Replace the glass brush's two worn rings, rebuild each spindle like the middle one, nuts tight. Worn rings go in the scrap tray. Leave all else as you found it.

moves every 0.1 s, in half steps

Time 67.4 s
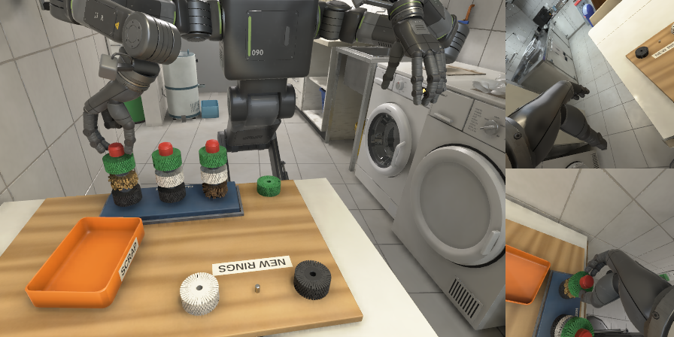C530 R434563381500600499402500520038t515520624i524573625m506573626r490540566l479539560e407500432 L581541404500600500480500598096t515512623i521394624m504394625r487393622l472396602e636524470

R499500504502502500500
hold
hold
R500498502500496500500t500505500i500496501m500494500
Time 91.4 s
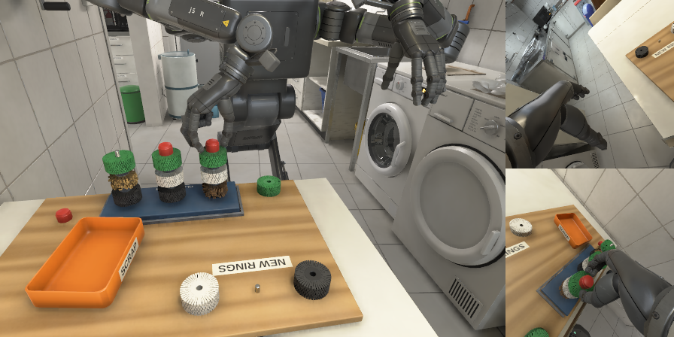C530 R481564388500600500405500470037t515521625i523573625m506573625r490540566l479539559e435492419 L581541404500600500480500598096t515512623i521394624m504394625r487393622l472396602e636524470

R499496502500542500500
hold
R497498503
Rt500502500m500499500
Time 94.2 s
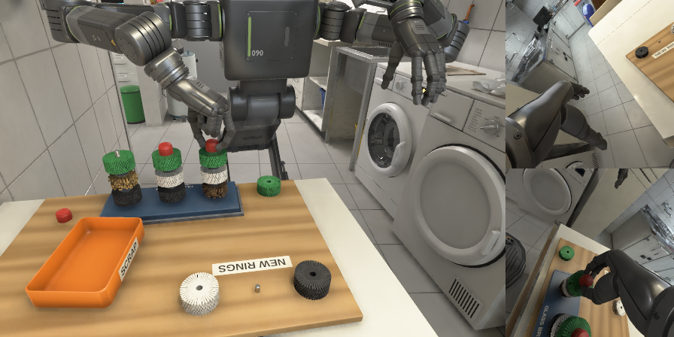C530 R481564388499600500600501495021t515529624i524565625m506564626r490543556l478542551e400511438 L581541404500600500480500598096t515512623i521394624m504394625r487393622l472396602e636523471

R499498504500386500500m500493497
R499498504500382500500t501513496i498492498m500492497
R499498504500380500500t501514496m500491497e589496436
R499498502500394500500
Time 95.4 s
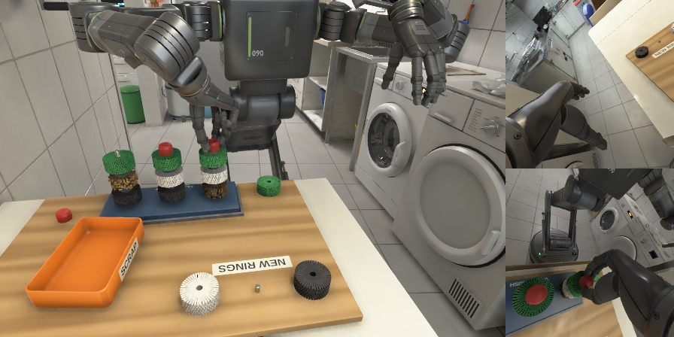C530 R481564388500600500555500584023t514527625i523565625m506565626r490543556l478542551e420513422 L581541404500600500480500598096t515512623i521394624m504394625r487393622l472396602e636524470

R499500502500606500500t501499500i500502500m500502500e420498551
R499498502500622500500t501498500i500503500m500502500
R499496502500622500500t500494500i500507500m500507499r500499502l500499501
R500496502498610499500t500494500i500507500m500508499r500496504l501498505e435480562
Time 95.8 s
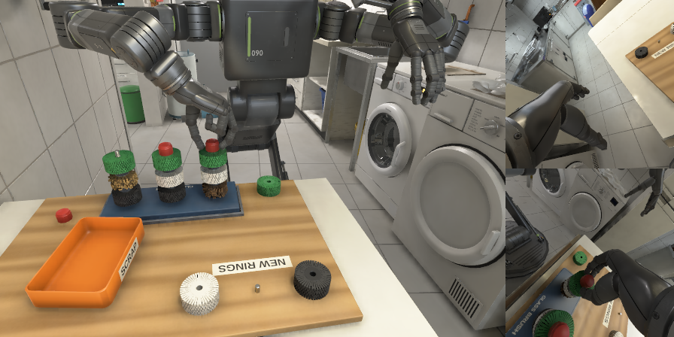C530 R481564389499600501598501519030t515524625i523569625m506569626r490543556l478541551e403512434 L581541404500600500480500598096t515512623i521394624m504394625r487393622l472396602e636524470

R502496501498598499500i500504500r500499505l500499504
R502496501500590498500m500502500r500499503l501498504
R500498502500584498500m500499500r500501504l500499504e476484529
R500496502498578499500l501499504
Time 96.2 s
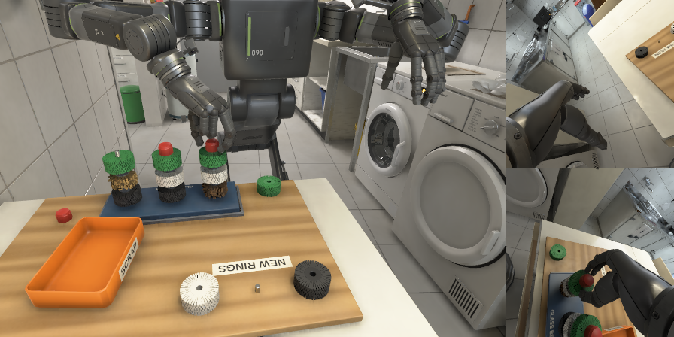C530 R481564388499600501589501454039t515520625i523573625m506574625r490541561l479539556e396508443 L581541404500600500480500598096t515512623i521394624m504394625r487393622l472396602e636524470

R503496503500576500500r500501503e497480505
R503496503500578500500r500500502
R500498502500578500500l500500501
R500498500500580500500r500499501
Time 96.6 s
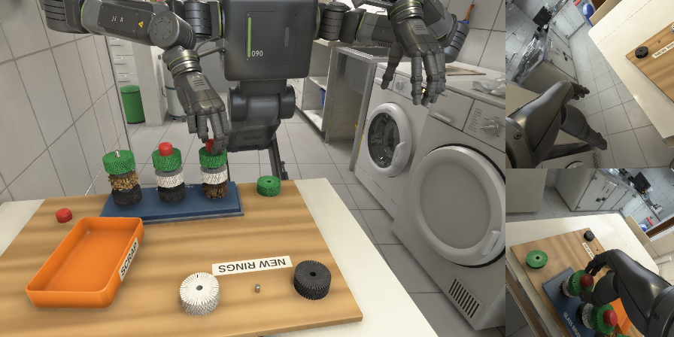C530 R481564389500600501551501414038t515520625i523573625m506574625r490541565l479539559e397505442 L581541404500600500480500598096t515512623i521394624m504394625r487393622l472396602e636524470

R500498500500592500500r500499501e543484456
R502498501498604500500
R502496501498612500500e584478431
R502498501500618500500r500500501 Le497508497
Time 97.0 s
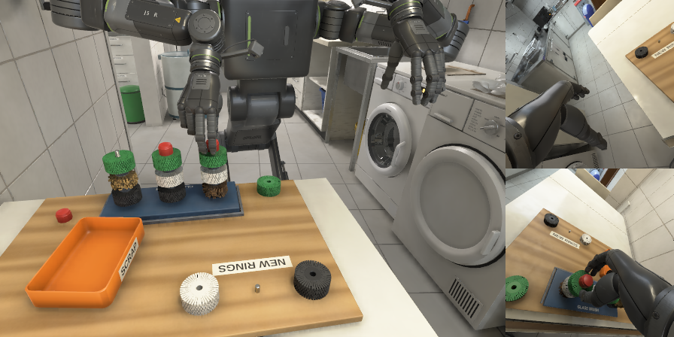C530 R481564389501600500482500402038t515520625i523573625m506574625r490540566l479539560e409502431 L581541404500600500480500598096t515512623i521394624m504394625r487393622l472396602e636523471

R500498502500622502500e601496433
R501502504502624501500e608474446
R500494502502624501500e611434464 Le501488506
R499494504500622502500e604426478 Le500500500
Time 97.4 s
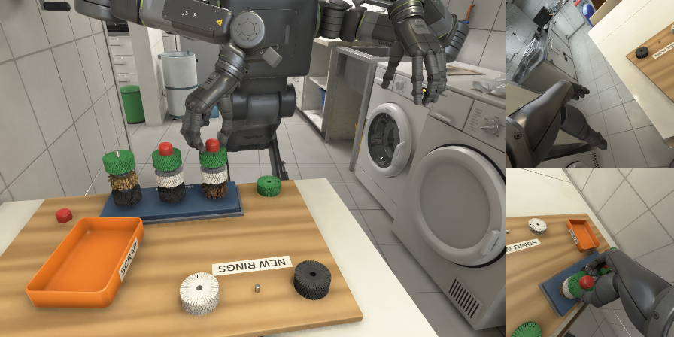C530 R481564388501600500412501452038t515520625i523573625m506574625r490540566l479539560e430495420 L581540404500600500480500598096t515512623i521394624m504394625r487393622l472396602e636523471

R499500504500584502500e567458489
R500494500500536500500
R498496500
hold
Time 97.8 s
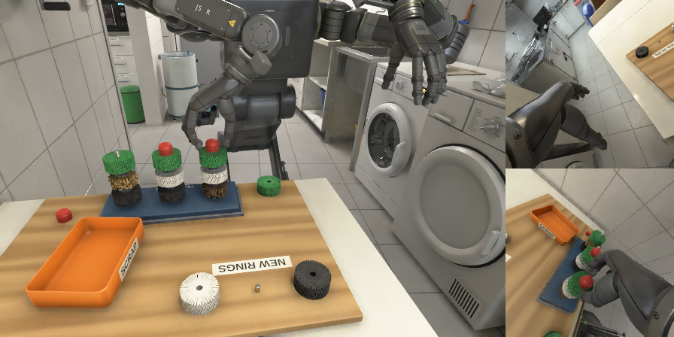C530 R481564389500600500401500488038t515520625i523573625m506574625r490540566l479539560e438490419 L581541404500600500480500598096t515512623i521394624m504394625r487393622l472396602e636524470

Rt500503499i500498500m500499500
R500498502500496500500t500509499i500493500m500493500
R500498500500494500500t500513500i500488500m500488500
R498498500500490500500t500507500i500492500m500491500
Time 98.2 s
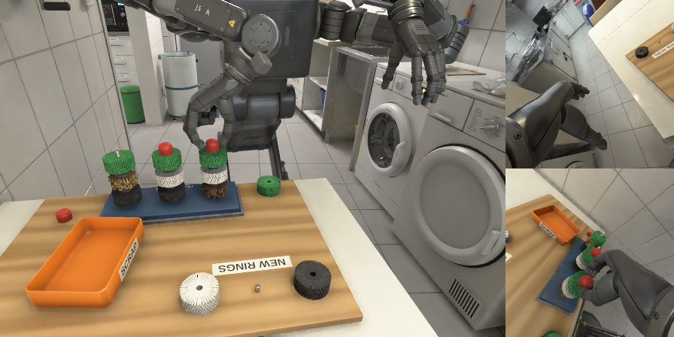C530 R481564389500600500401500485025t515527624i524567626m506567625r490540566l479539560e438490419 L581541404500600500480500598096t515512623i521394624m504394625r487393622l472396602e636524470

R499498502500486500500t501502499i500500499m500501499r500500499l500500499
R499498502500478500500t501508497i499500498m500501498r500500497l500501498
R499498502500466500500t501514496i499496498m500498498l501500497
R496498501500438500500r500500497l501501497e468490514
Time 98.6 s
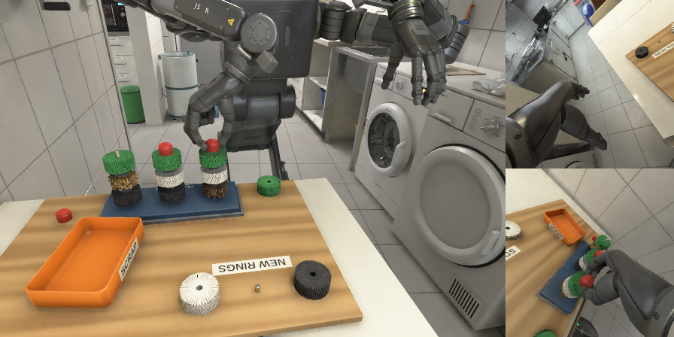C530 R481564389500600500405500469022t516529624i523566624m506566624r490540564l479539558e436489419 L581541404500600500480500598096t515512623i521394624m504394625r487393622l472396602e636524470

R496498501500406500500t500513497i500493499m500495499r500500497
R494498501500386498500t500513496m500494499r500500497l501501498e417488539
R496498501500382498500t500514496r500500497l500500498
R496498501500380500500r500500497l500500498
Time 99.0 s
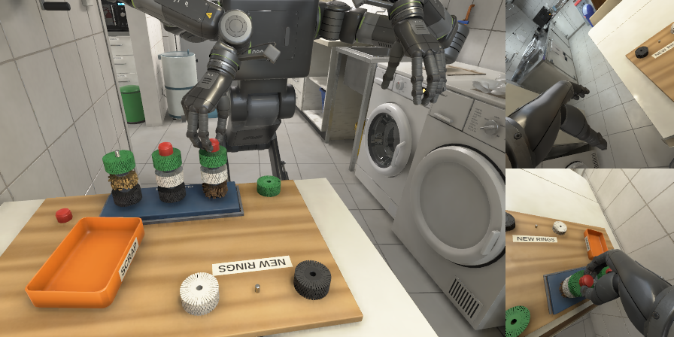C530 R481564389500600501451501413020t516529624i524564625m506564624r490540560l479540555e421487427 L581541404500600500480500598096t515512623i521394624m504394625r487393622l472396602e636524470

R496498501500380500500l500500498e398524563
R496498501498388499500r500501497l500501498
R499498502498398499500e428522557
R499498502500406498500
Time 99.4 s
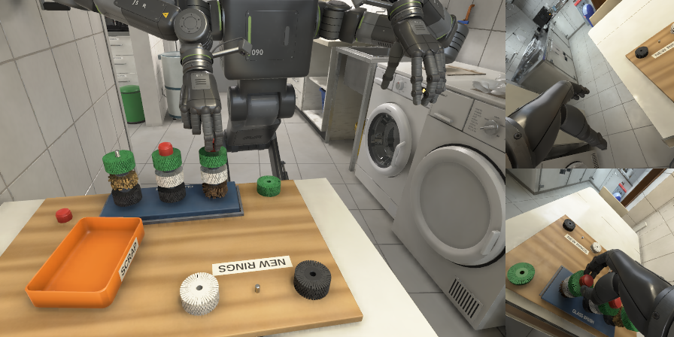C530 R481564389500600501520501402020t516529624i524565625m506564625r491541558l479541552e403492439 L581541404500600500480500598096t515512623i521394624m504394625r487393622l472396602e636524470

R498498500500418498500m500495498r499501499l500501499
R498498500500428498500
R500498500500432498500e484520510
R500498500500432498500e488540501
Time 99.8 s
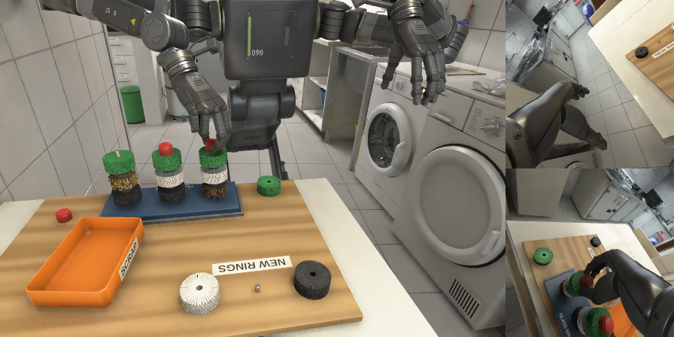C530 R481564389500600500574501433020t516530624i524565625m506565625r490542556l478542551e398495443 L581541404500600500480500598096t515512623i521394624m504394625r487393622l472396602e636524470

R500498500500430498500e492556492
R500498500500430500500e500558485 Le500502500
R500498502500424500500e514562474
R500498502498408500500e530556462
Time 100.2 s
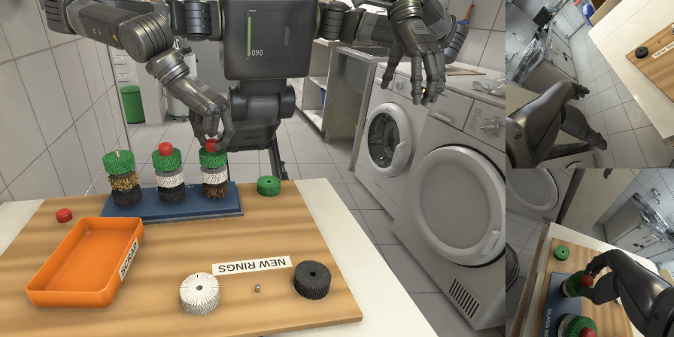C530 R481564389500600501596500472020t516530624i524565625m506565625r490542556l478542551e398507440 L581541404500600500480500598096t515512623i521394624m504394625r487393622l472396602e636525470

R499498502498396500500
R500498502500388500500
R500498502500384500500
R500498502500382500500e591500436
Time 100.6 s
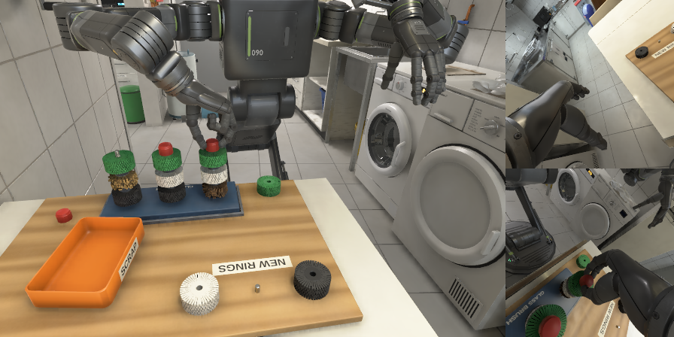C530 R481564388500600500584500554020t515530624i524565625m506565625r490542556l478542551e411513428 L581541404500600500480500598096t515512623i521394624m504394625r487393622l472396602e636525470

R501498504500394500500e584486448
R501498504500438500500
R499498504
hold
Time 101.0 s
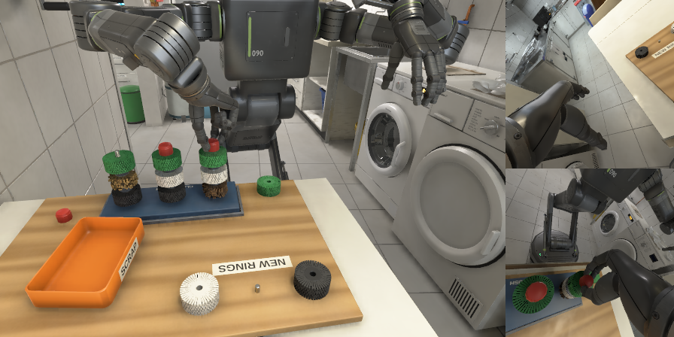C530 R481564388501600501548498587020t516529624i524564625m506565624r490542556l478542551e422512421 L581541404500600500480500598096t515512623i521394624m504394625r487393622l472396602e636525470

hold
R499498502499506502500t501509498i499496499m500496499r500501499
R499498502499520502500t500502500i500499500m500499500r500501500
R499498502499560502500t500499500i500501500m500501500r500499500
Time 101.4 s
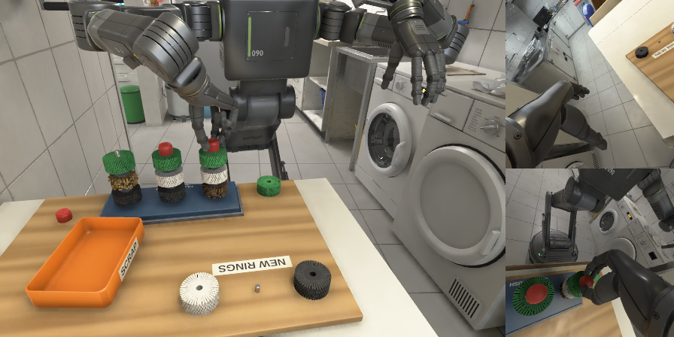C530 R481564388501600501553499585021t515528624i524564625m506565625r490543556l478542551e421512422 L581541404500600500480500598096t515512623i521394624m504394625r487393622l472396602e636525470

R499500502499598502500t500499500i500502500m500502500r500499500e422496551
R497500503498620500500t501499500i500502500m500502500
R499498502498622500500t501498500i500503500m500503500e413486571
R500496502500610498500t501494500i500506500m500506500r500499502l500499501
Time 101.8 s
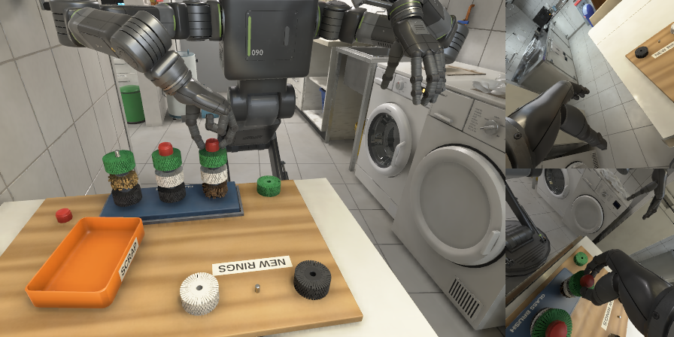C530 R481564389499600500597501523026t515526624i524567625m506568625r490541556l478542551e404511434 L581541404500600500480500598096t515512623i521394624m504394625r487393622l472396602e636525470

R500496502500598498500t500494500m500507500r500499504l500500503e451474552
R500496502500588498500i500504500m500504500l500499503
R502496501498582499500r500500506l501497504
R502498501500578500500l501498504
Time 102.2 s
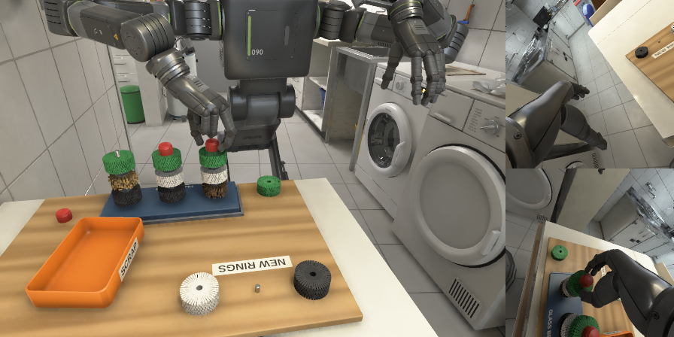C530 R481564388500600500591500459037t515521624i524573625m506574625r490540561l478540555e396506442 L581541404500600500480500598096t515512623i521394624m504394625r487393622l472396602e636524470

R500498502500576500500r500500504l501499503
R500498502500578500500e503482497
R500498502500578500500r500500502l500500502
R502496501500580500500
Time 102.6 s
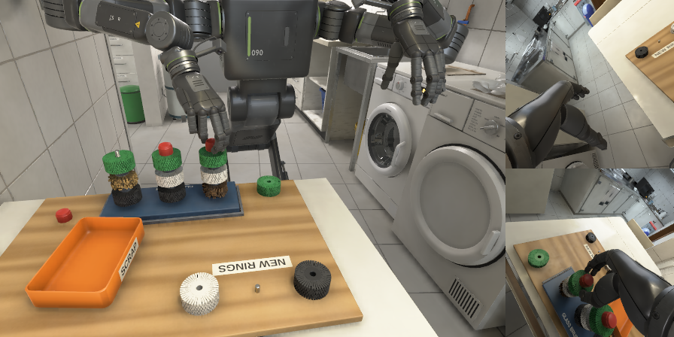C530 R481564389500600501556501417038t515521624i524573625m506574625r490540565l479539558e397503442 L581541404500600500480500598096t515512623i521394624m504394625r487393622l472396602e636525470

R500496502500590500500e539484459
R500498502500600500500
R502496500498610500500
R502498500500618502500e597484426
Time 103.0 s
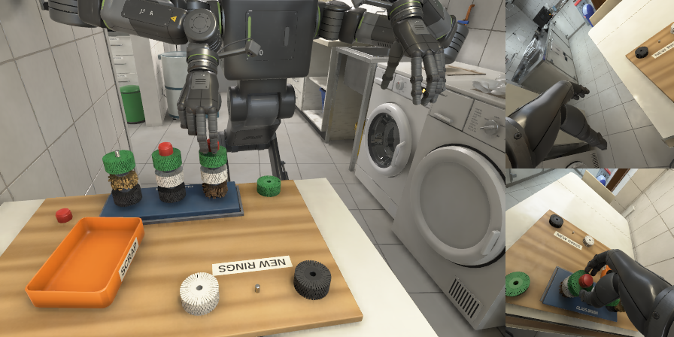C530 R481564389501600501499501400038t515521624i524573625m506574625r490540566l478539559e407501432 L581541404500600500480500598096t515512623i521394624m504394625r487393622l472396602e636525470

R500498500500624502500
R500498502500624502500e603484443
R501498506502624501500e607456459 Le500496502
R501498504502624501500e605438474
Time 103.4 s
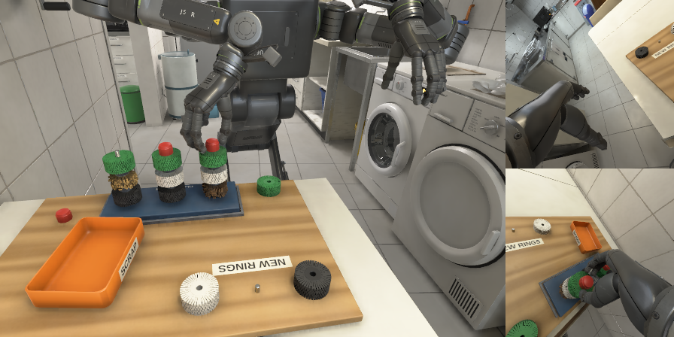C530 R481564388501600500416501446038t515521624i524573625m506574625r490540566l478539559e428496420 L581541404500600500480500598096t515512623i521394624m504394625r487393622l472396602e636524470

R500496502500598502500e583446487
R500496502500550502500
hold
hold
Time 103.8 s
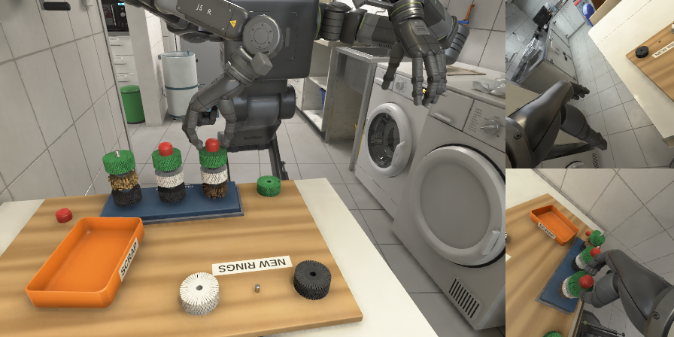C530 R481564388500600500401500488038t515521624i524573625m506574625r490540566l478539559e439489419 L581541404500600500480500598096t515512623i521394624m504394625r487393622l472396602e636525470

hold
R499498502500496498500t500506500i499495500m500495500
R499498502500492498500t500511500i499489500m500489500
R498498500500488500500t500512500i500489500m500489500
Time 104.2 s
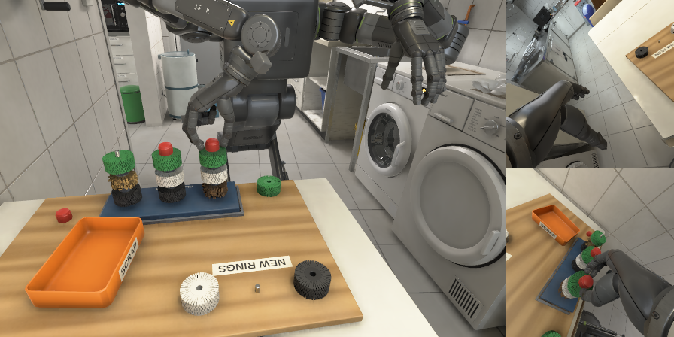C530 R481564389500600500401500485028t515525624i524568625m506569625r490540566l478539559e438489419 L581541404500600500480500598096t515512623i521394624m504394625r487393622l472396602e636525470

R498498500500484500500t500501500i500501500m500501500
R499498502500476500500t501506498i500501499m500502499r500500499l501500499
R499498502500462500500t501512496i499498498m500499498r500500497l501500497
R498498500500430500500t501514496i499495499m500495498e465484517
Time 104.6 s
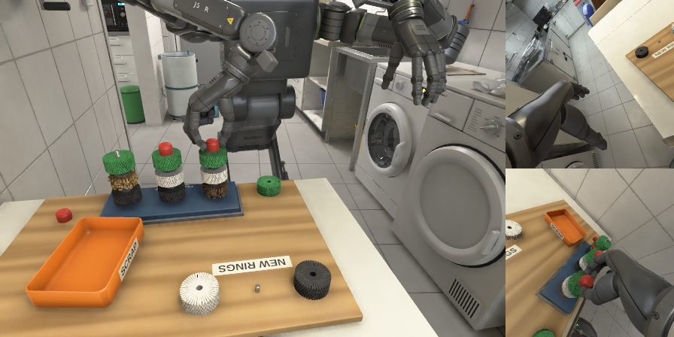C530 R481564389500600501406500467023t516528624i524566625m506566624r490540565l479539558e436488420 L581541404500600500480500598096t515512623i521394624m504394625r487393622l472396602e636525470

R496498501500402500500t500511497i499496499m500497499r500500497l501500497
R494496501498386499500t500511496m500497499r500500497l501501498
R494498501500382498500l501501498e401502550
R496498501500380500500t499514496i500494499m500495499r500500497l500500498
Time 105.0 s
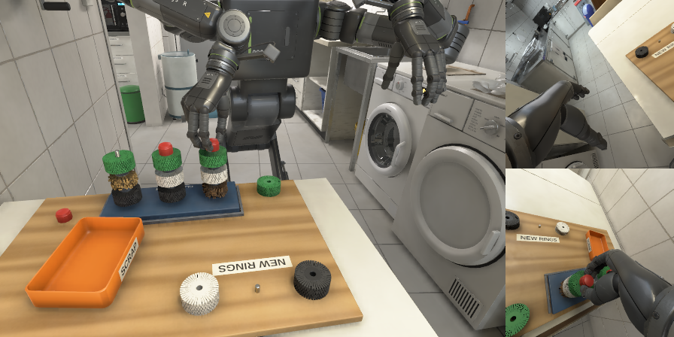C530 R481564389500600501455501411021t517529623i523565625m506565624r490540561l479540555e420487427 L581541404500600500480500598096t515512623i521394624m504394625r487393622l472396602e636524470

R496496501498382500500l500500498
R496496501498392499500r500501497l500500498e412530561
R498498500500402498500l500501498
R498498500500412498500t498513496m500495498r500501498
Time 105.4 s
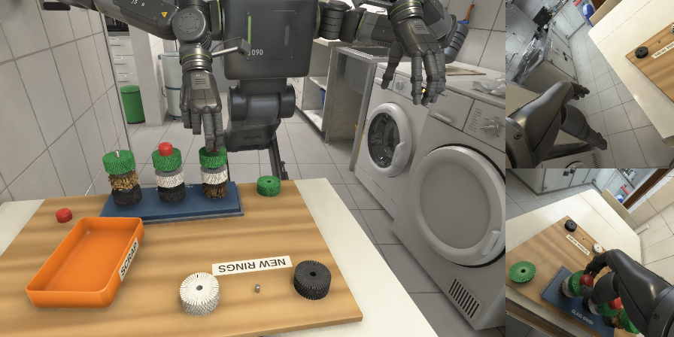C530 R481564389499600501531501405020t517530624i524565625m506565624r490541558l479540552e403491439 L581541404500600500480500598096t515512623i521394624m504394625r487393622l472396602e636524470

R498498500500422498500e469510531
R498498500500430498500r499501499l500501499
R500496500500434498500e487524507
R500496498500434498500e484546502
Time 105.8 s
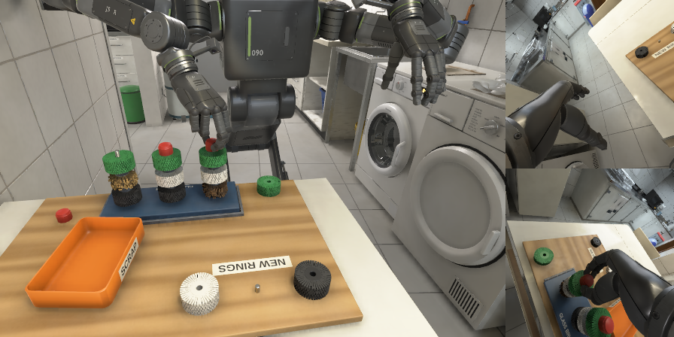C530 R481564389500600500575501433020t516530624i524565625m506565624r490542557l478541551e398494443 L581541404500600500480500598096t515512623i521394624m504394625r487393622l472396602e636524470

R500498500500432498500m500494498r500501499e490560492
R500498500500430500500e500558485 Le500498500
R500496500500424500500e514560474
R500498500500408500500e531556459
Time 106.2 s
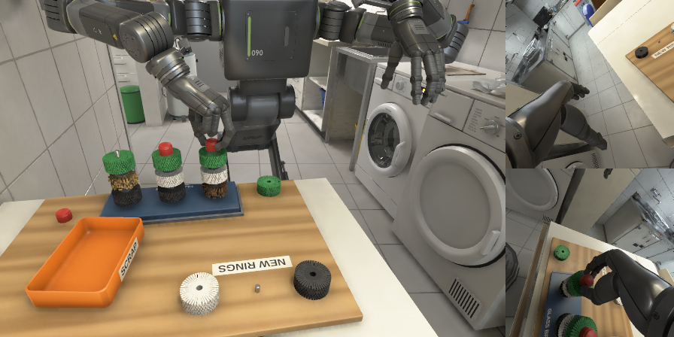C530 R481564389500600500598501479020t516530624i524565625m506565624r490543556l478541551e398507440 L581541404500600500480500598096t515512623i521394624m504394625r487393622l472396602e636524470

R500498500500396500500
R500498502500388500500
R500498502500382500500
R500498502500380500500e591500436
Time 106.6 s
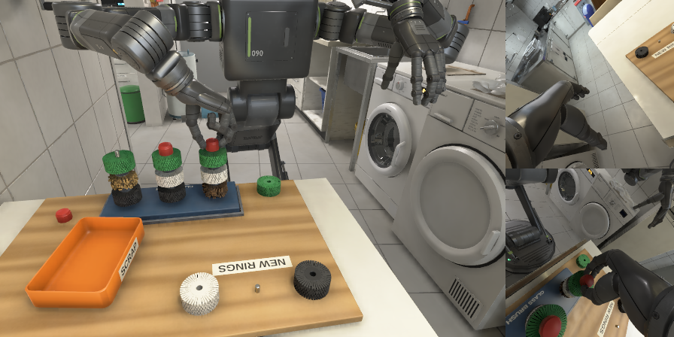C530 R481564388500600499584500554020t516530624i524565625m506566624r490543556l478541551e410513428 L581541404500600500480500598096t515512623i521394624m504394625r487393622l472396602e636524470

R500498502500394500500e587488445
R501496504500438502500
hold
R499496504500496502500
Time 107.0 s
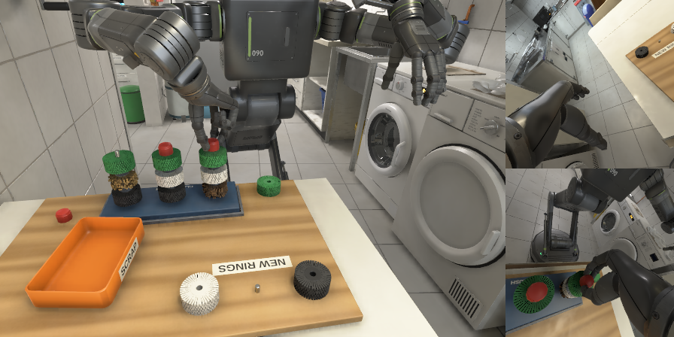C530 R481564388501600500549500587020t516530624i524564625m506565624r490543556l478541551e421511422 L581541404500600500480500598096t515512623i521394624m504394625r487393622l472396602e636524470

hold
hold
R501498504500508502500t500508498i499496499m500496499
R501498504500520502500t500502500i500499500m500499500
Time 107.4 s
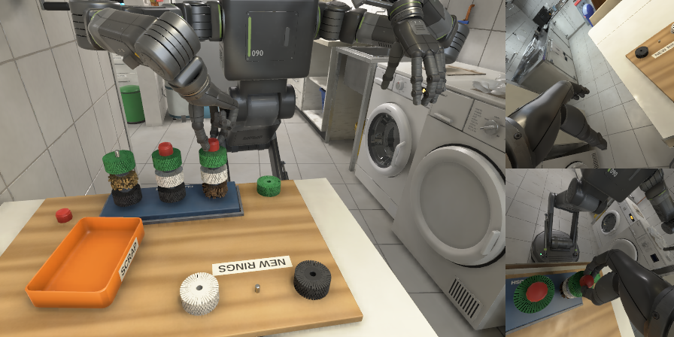C530 R481564388501600500548499588020t515529624i524564625m506565624r490543556l478541551e421511421 L581541404500600500480500598096t515512623i521394624m504394625r487393622l472396602e636524470

R499498502498558500500t500499500i500501500m500501500e455498526
R499498502498598500500i500502500m500502500
R499498502500620500500t501499500i500503500m500502500e411492564
R499498502500622500500t501498500i500503500m500502500
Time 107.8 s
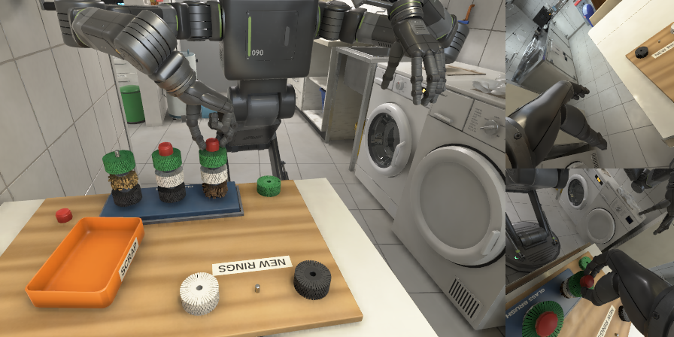C530 R481564389499600500590500544025t515527624i524566625m506568625r490543556l478541551e408511430 L581541404500600500480500598096t515512623i521394624m504394625r487393622l472396602e636524470

R500496500500610498500t500494500i500506500m500506500r500499502l500499501e433480562
R502496501500598498500m500506500r500497503l500498505
R502498501500590498500t500496500i500504500r500498506
R502498501500580500500t500498500m500501500r500499504
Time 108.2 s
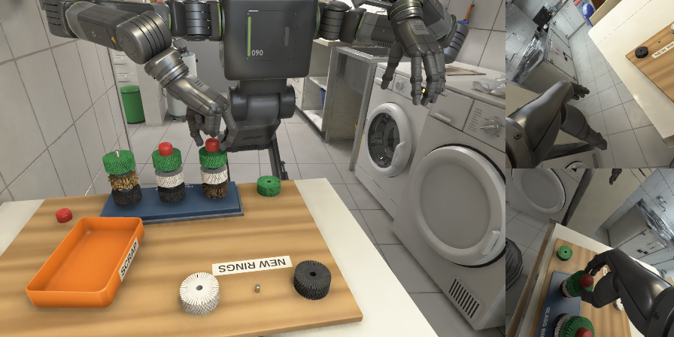C530 R481564388500600500596500472036t515522624i524572625m507574625r490540560l478539555e397507441 L581541404500600500480500598096t515512623i521394624m504394625r487393622l472396602e636524470

R500496502500576500500l501500502e488480517
R501496504500576500500r500500502l501500502
R501498504500578500500r500500502
R500500502500580500500i499500500r500500502l500500502e513484486
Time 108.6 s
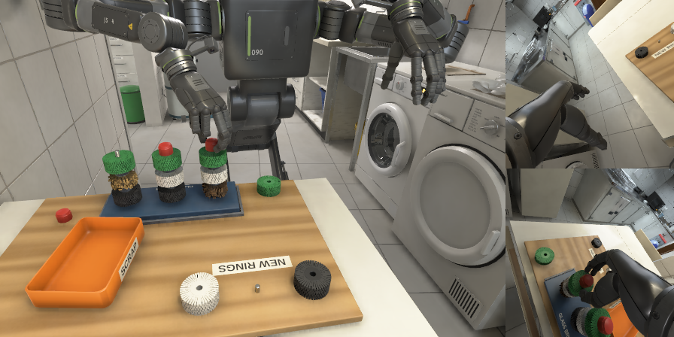C530 R481564389500600501567501426037t515521624i524573625m506574625r490540563l479539557e396504443 L581541404500600500480500598096t515512623i521394624m504394625r487393622l472396602e636524470

R502496500498582500500r500500502l500500502
R502496500498590500500r500500502
R500498502500600500500r500500502e556484445
R500498500500610500500
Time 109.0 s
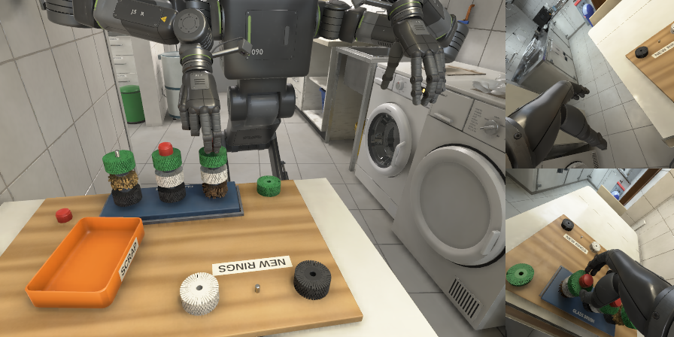C530 R481564389500600500518500402037t515521624i523573625m506574625r490540565l478539559e403501436 L581541404500600500480500598096t515512623i521394624m504394625r487393622l472396602e636524470

R502496500500616502500e595478429
R502498501500622502500
R500498502500624502500e607486442 Le500500498
R499500504502624501500e605462459 Le499502496
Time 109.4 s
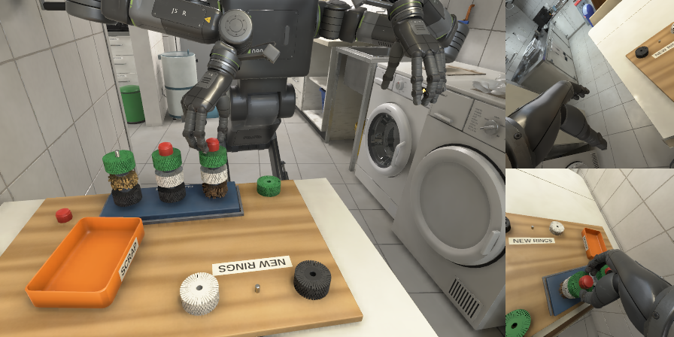C530 R481564388501600500430500429037t515521624i523573625m506574625r490540566l478539559e423498422 L581541404500600500480500598096t515512623i521394624m504394625r487393622l472396602e636524470

R499498504502624501500e603444474
R500494502500598502500e579454486
R500496502500552502500
R499496502
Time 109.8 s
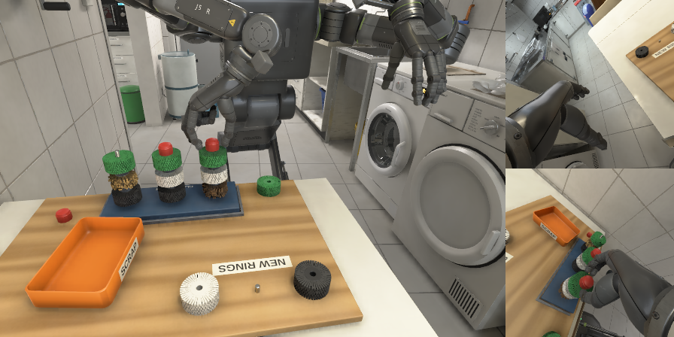C530 R481563388500600500401500487037t515521624i523573625m506574625r490540566l478539559e438489419 L581541404500600500480500598096t515512623i521394624m504394625r487393622l472396602e636524470

hold
hold
R500498502500496498500t500505500i500495500m500495500
R500498502500492498500t500510500i500490500m500490500
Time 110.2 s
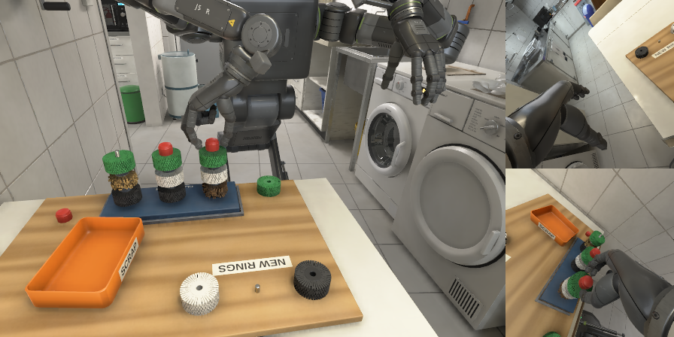C530 R481563389500600500401500487036t515522624i523572625m506573625r490540566l478539559e438489419 L581541404500600500480500598096t515512623i521394624m504394625r487393622l472396602e636524470

R499498502500488500500t500511500i500489500m500489500
R499498502500484500500t500501500i501500500m499500500
R499498502500476500500t501505498i500501499m500502499r500500498l501500499
R498498500500462500500t501511496i499497498m500499498r500500497l501500497
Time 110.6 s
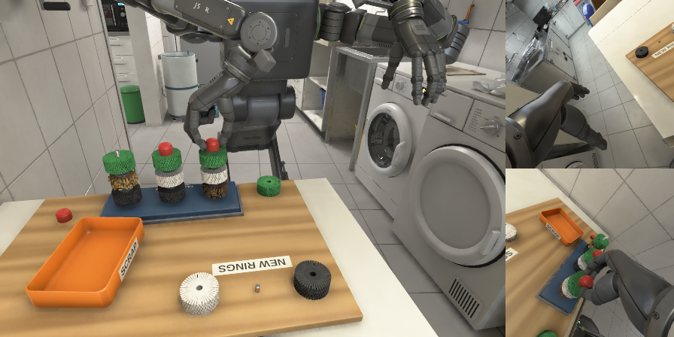C530 R481563389500600500403500475025t515527624i524566625m506567625r490540566l479539559e437489419 L581541404500600500480500598096t515512623i521394624m504394625r487393622l472396602e636524470

R496498501500432500500t501513496i499495498m500496498e465484517
R496498501500402500500t501513497i499494499m500494499r500500497l501500497
R494498501500386498500r500500497
R494498501500380498500t499513497l500500498e401506550
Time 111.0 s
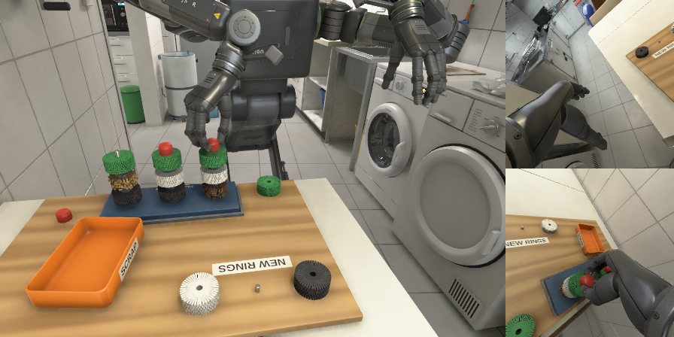C530 R481563389500600501437501423021t517529624i523565625m506565624r490540562l479539555e425487425 L581541404500600500480500598096t515512623i521394624m504394625r487393622l472396602e636524470

R496498501500380500500i500495499r500500497l500500498
R498498500498382500500t498514496l500500498e399520565
R496498501498392499500r500501497l500501498
R496498501500400498500
